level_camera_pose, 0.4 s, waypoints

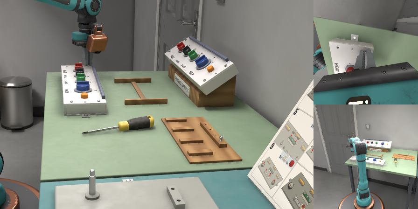R -253 396 1703, 1 100 0, 82 -1 58, 8. Base. Camera 448, 1 31 95, 100 -4 0
R437599676501600500582499558008 B500500500

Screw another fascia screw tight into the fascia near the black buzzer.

R437599676500600500595500469000
